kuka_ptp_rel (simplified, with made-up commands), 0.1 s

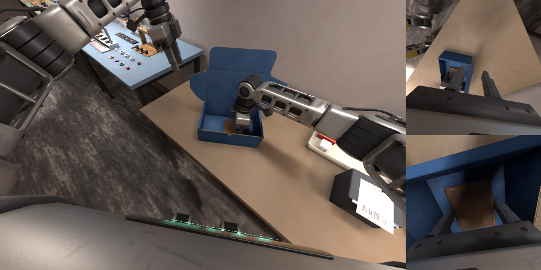R joints 65 19 -80 75 67 -85 -36, 492 -77 821, 0 0 -100, -100 -1 0, 88. L joints 88 29 -71 61 91 -98 -57, 571 174 1042, 0 -24 -97, 100 0 0, 40. Torso joints 424. Base. Head 9 55. Camera 111 11 1286, 57 9 -82, 16 -99 0

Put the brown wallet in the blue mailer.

R: PTP_REL {A1 0.07, A2 0.00, A3 0.00, A4 0.17, A5 -0.07, A6 -0.06, A7 0.14}
R: GRIP(98.1)
L: PTP_REL {A1 0.00, A2 0.03, A3 0.01, A4 0.06, A5 0.01, A6 0.00, A7 0.03}
